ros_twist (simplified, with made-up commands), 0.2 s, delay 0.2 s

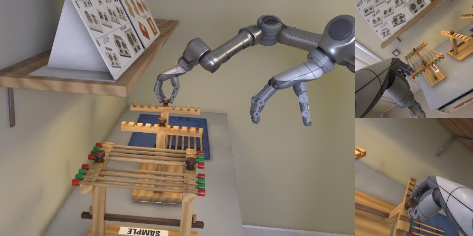R 838 -200 307, -1 1 -100, 99 -16 -1, 20, tips 16 34 133, 26 71 135, 7 69 135, -11 66 132. L 520 431 461, 0 0 -100, -100 0 0, 104, tips 9 10 133, 25 -112 135, 6 -113 135, -11 -113 131. Base. Camera 734 1394 755, 3 -95 -31, -100 -6 6

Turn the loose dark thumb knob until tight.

right_twist: {linear: {x: 0.000, y: -0.001, z: 0.001}, angular: {x: -0.02, y: -0.01, z: -1.54}}
right_gripper: {position: 0.005}
right_thumb: {thumb_x: -0.006, thumb_y: -0.043, thumb_z: 0.016}
right_index: {index_x: 0.003, index_y: 0.024, index_z: 0.010}
right_middle: {middle_x: 0.000, middle_y: 0.013, middle_z: 0.006}
right_ring: {ring_x: 0.000, ring_y: 0.000, ring_z: 0.000}
left_twist: {linear: {x: -0.001, y: 0.002, z: 0.000}, angular: {x: 0.00, y: 0.00, z: 0.00}}
left_gripper: {position: 0.104}
left_thumb: {thumb_x: 0.000, thumb_y: 0.000, thumb_z: 0.000}
left_index: {index_x: 0.000, index_y: 0.000, index_z: 0.000}
left_middle: {middle_x: 0.000, middle_y: 0.000, middle_z: 0.000}
left_ring: {ring_x: 0.000, ring_y: 0.000, ring_z: 0.000}
cmd_vel: {linear: {x: 0.000, y: 0.000}, angular: {z: 0.00}}
